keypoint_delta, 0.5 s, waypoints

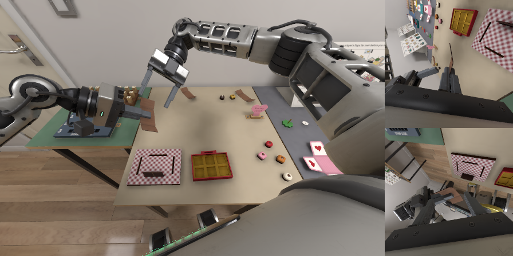R -114 240 320, -45 61 -66, 81 58 -1, 71. L -138 269 273, 77 58 28, -60 80 -2, 1. Base. Head -20 50. Camera 1264, 0 77 64, 100 0 0

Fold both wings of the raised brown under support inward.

R569563458412425645396427463 L500500500503496500497504500 B500500500 E501500
